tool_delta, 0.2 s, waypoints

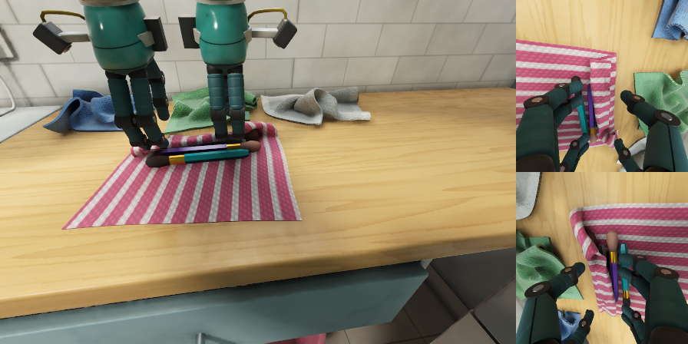R -42 126 321, -2 98 21, 9 21 -97, 48, tips 0 -33 145, 12 32 146, -12 32 147. L -148 128 306, -1 98 21, -10 -21 97, 53, tips 0 36 146, 12 -35 147, -12 -34 147. Base. Head -11 35. Camera 1059, 0 57 82, 100 0 0

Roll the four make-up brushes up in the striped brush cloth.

R502505503499499498501t500500500i500501500m500501500 L499495502503501498501t500501500i500499500m500499500 B500500500
